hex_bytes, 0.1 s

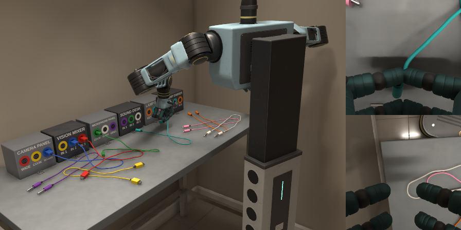R 400 500 1729, 0 100 0, -68 0 -73, 24, tips 19 -20 109, 19 20 109, -19 20 109, -19 -20 109. L -72 603 1620, -6 100 5, -64 0 -77, 0, tips 19 5 109, 19 -5 109, -19 -5 105, -19 5 105. Base. Camera 641, -1 33 94, 100 4 0

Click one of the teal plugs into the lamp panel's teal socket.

800800800800800800C8E80080080080080080080080080080080080086783285A8037F67FFFF48007F27F08008087F38008008008007F37F9800800800
